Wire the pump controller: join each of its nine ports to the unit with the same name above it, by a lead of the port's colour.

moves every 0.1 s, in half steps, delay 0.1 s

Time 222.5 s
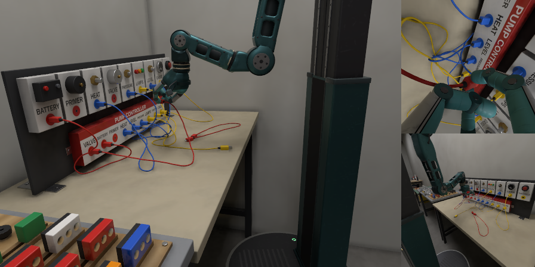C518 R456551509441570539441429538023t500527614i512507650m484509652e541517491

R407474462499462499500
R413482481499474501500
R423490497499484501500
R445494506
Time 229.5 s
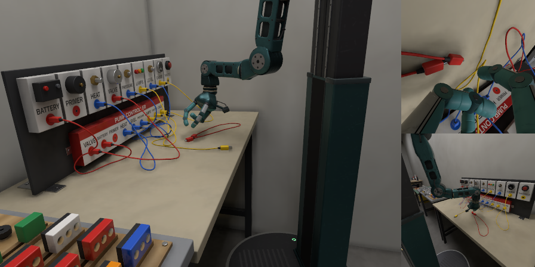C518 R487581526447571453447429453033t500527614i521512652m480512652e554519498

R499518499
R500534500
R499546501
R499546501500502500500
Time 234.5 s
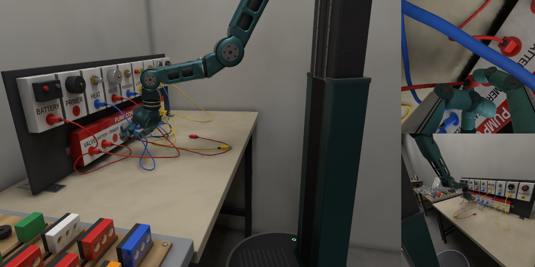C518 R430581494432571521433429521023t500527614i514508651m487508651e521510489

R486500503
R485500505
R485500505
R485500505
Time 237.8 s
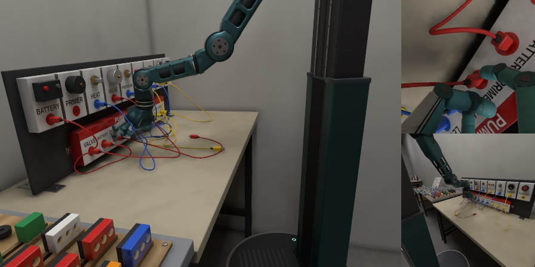C518 R424581496433571521432429521036t500527614i523513651m477513651e514506490

Ri498499501
hold
hold
R513498495
R529492489
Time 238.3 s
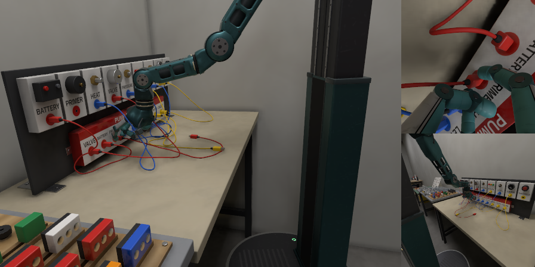C518 R424581496433571521432429521034t500527614i521512652m479512652e515507489

R556486481
R577480474
R592482463
R596484459
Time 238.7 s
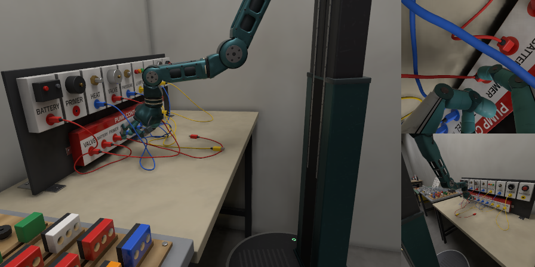C518 R437578492433571521432429521034t500527614i521512652m479512652e532515488

R601488460
R602490464
R604490474
R603490487500502500500
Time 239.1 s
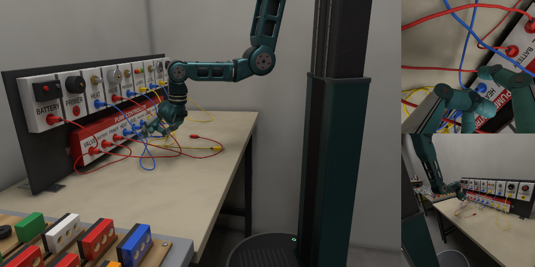C518 R459575483433571521432429521034t500527614i521512652m479512652e553519489

R595492518500504500500
R584496554500506500500
R566498581500508500500
R550500593500508500500
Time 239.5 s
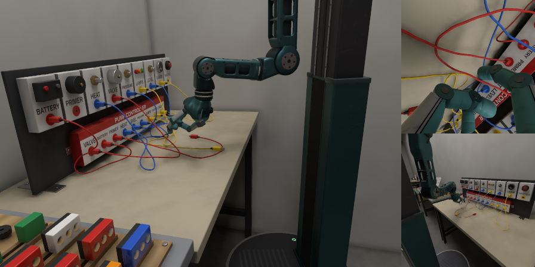C518 R479574490433571523433430523034t500527614i521512652m479512652e572519493

R538502599500510500500
R531502601500510500500
R529506604500510500500
R527510602503510500500
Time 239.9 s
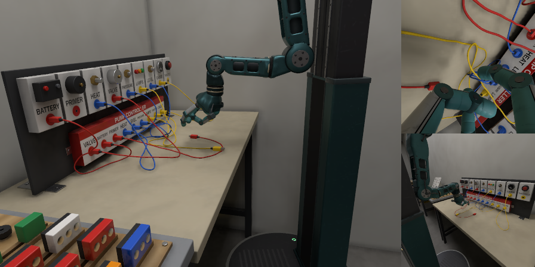C518 R487574511435571527435430528034t500527614i521512652m479512652e577518486

R524518588503508500500
R518524569500506500500
R510528542500506500500
R503526517
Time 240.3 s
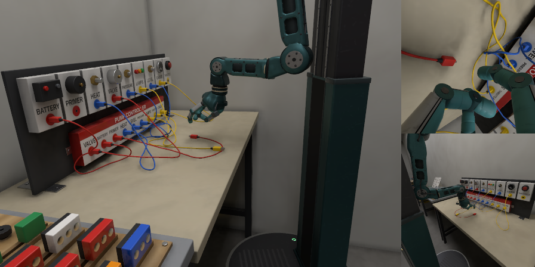C518 R492578529436571530436429531034t500527614i521512652m479512652e573518483

R502516504
hold
hold
hold
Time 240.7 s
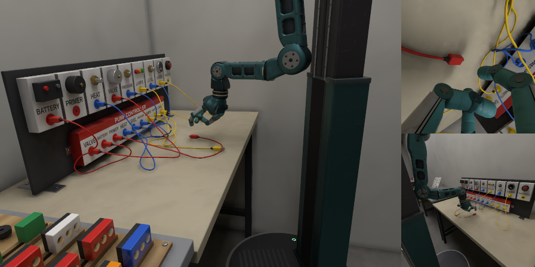C518 R492581530437571531437429532033t500527614i521512652m479512652e573518483

R500508500
R499518499
R499534499
R500546500
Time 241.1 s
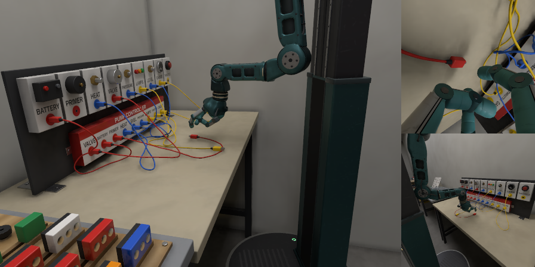C518 R492585529437571531437429532034t500527614i521512652m479512652e572518483

R500546500
R500540500
R500528500501500499500
R501518499
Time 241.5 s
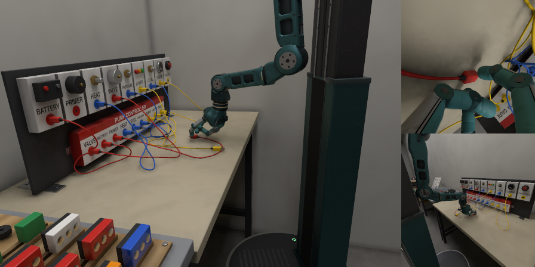C518 R492593530437571531436429531033t500527614i521512652m479512652e571519485

R501508499
hold
hold
Ri491495500m509495501
Ri483490493m517490493
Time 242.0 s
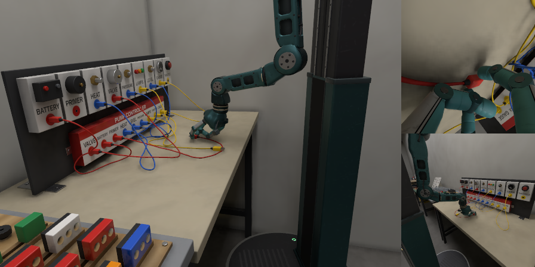C518 R492594529437571532436430531033t500527614i520512652m480512652e570519485

Ri482489491m518490491
Ri481489488m520489488
Ri481489487m519489487
hold
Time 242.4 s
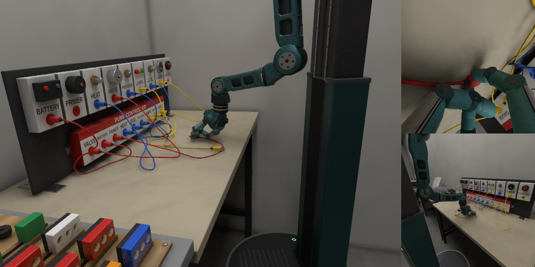C518 R492594529437571531436430531023t500527614i514508651m486508651e570519485

hold
hold
hold
R504490498499500499500
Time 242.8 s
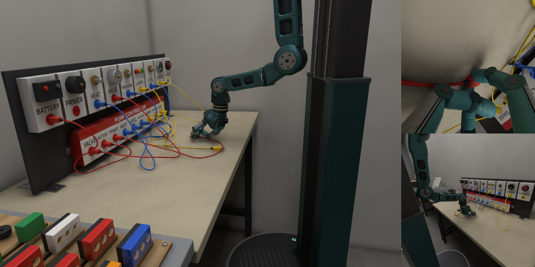C518 R492594529437571531436430531023t500527614i514508651m486508651e570519485

R510476493498500496500
R518462481497498492500
R524452465493496487500
R527448443491492486500
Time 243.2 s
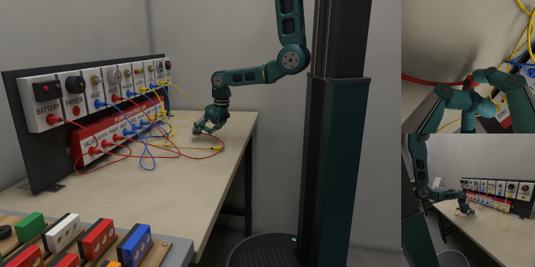C518 R496587525441575528432434532023t500527614i514508651m486508651e574518483

R524448421494490486500
R507452411495490490500
R489454407497490494500
R473458406499492499500
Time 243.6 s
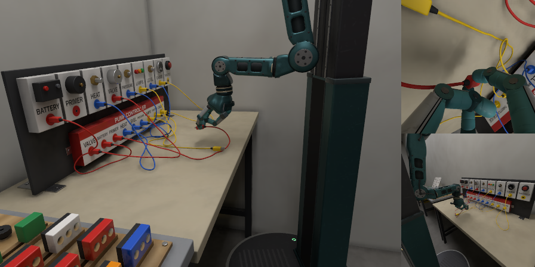C518 R498576507445581522425441529023t500527614i513508651m486508651e581517487

R465460406500492503500
R458462408499494504500
R451462410500494506500
R444462414500494506500
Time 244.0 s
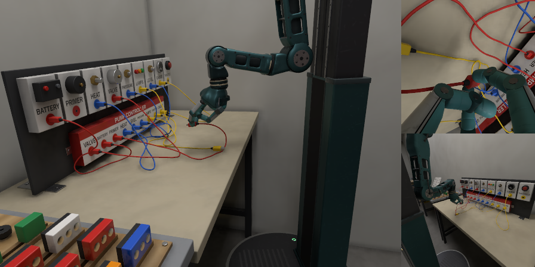C518 R489568488442579520425439526023t500527614i513508651m486508651e574518494

R439462418500496506500
R435462423500496508500
R430464426500498511500
R426464430499498510500
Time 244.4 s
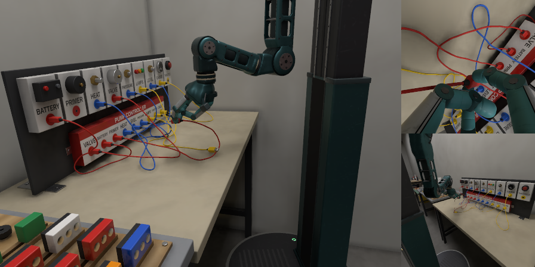C518 R476560471437575520428434523023t500527614i513508651m486508651e558519490

R424464434500498508500
R422464437502498507500
R416466440502500507500
R412466448
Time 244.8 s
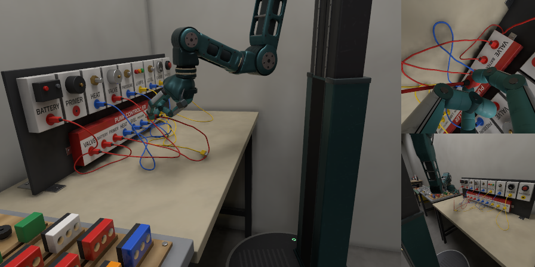C518 R458552457433572520432430522023t500527614i513508651m486508651e541517480

R408468455501500501500
R403474472
R399482490
R400488507
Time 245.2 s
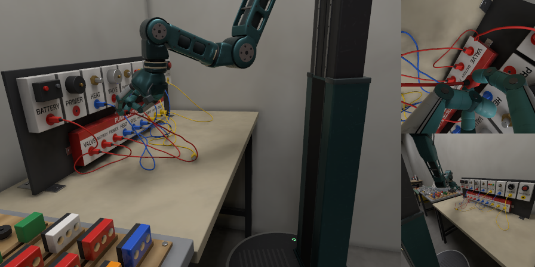C518 R438547451433571521432430522023t500527614i513508651m486508651e522508472

R407494517500498500500
R423498521
R438498519
R458498513
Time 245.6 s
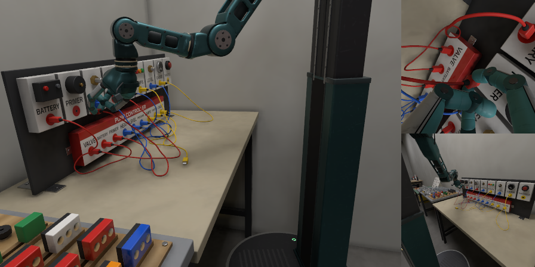C518 R420546454433571521432430521023t500527614i513508651m486508651e508499470

R473500508
R487500505
hold
hold
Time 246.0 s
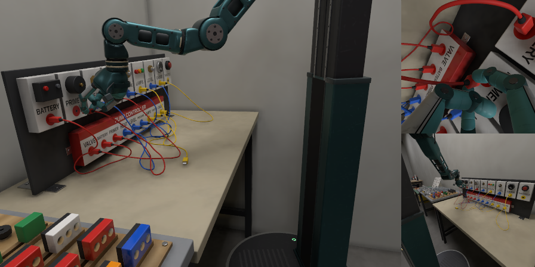C518 R417546455433571521432430521023t500527614i513508651m486508651e505497470

hold
R497500500501500501500
R493500502
R489500503
R485500505
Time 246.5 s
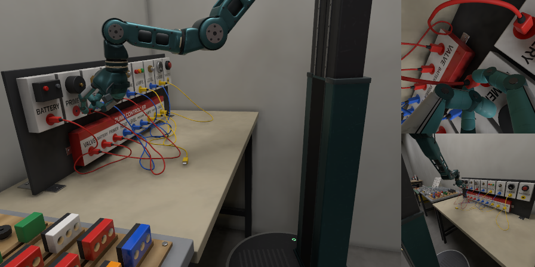C518 R416546456432570521433429521023t500527614i513508651m486508651e505496470

R485500505
R485498505
R487498505
R492500503
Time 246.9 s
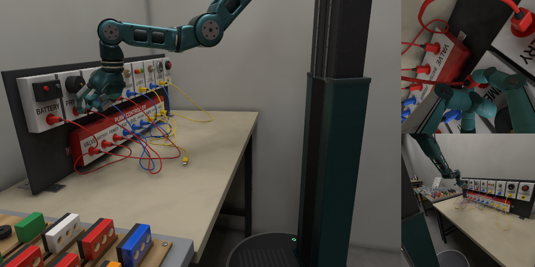C518 R413546457432570521433429521023t500527614i514508651m486508651e502493470

hold
hold
R485500505
R473500508
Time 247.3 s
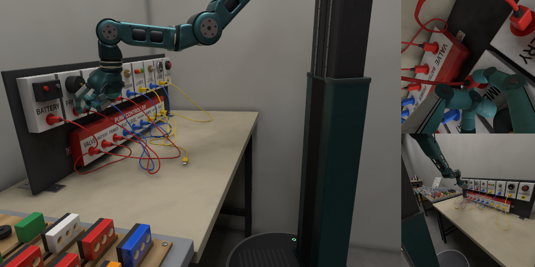C518 R412546457432571521432429521023t500527614i513508650m486508650e501492470

R468500511
R465500511
R471500508
hold
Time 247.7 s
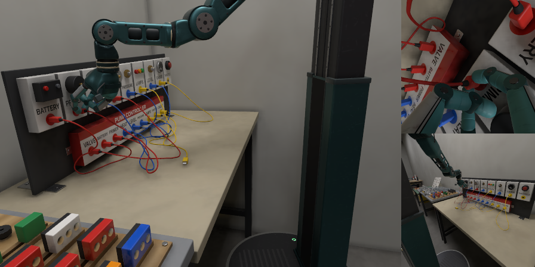C518 R410546458433571521432430520022t500527614i513507649m486508650e498489470

hold
R480498506
R489498503
R497498500
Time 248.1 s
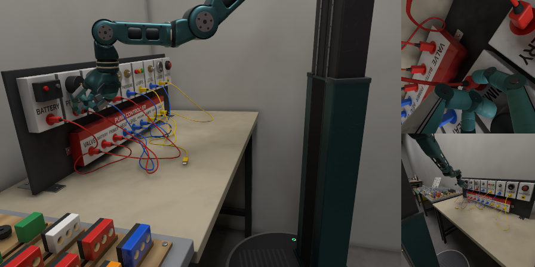C518 R410546458433571521432429520022t500527614i513508649m486508649e499490470

R503498500
R503498500
hold
hold
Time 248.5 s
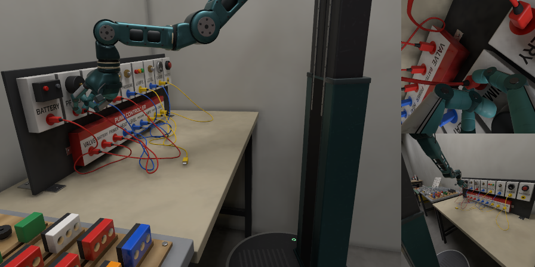C518 R410546457432570521433429521023t500527614i513508650m486508650e500492470

Ri499499498m501499498
Ri509505498m490506499
Ri509505498m491505498
Ri509505497m491505497
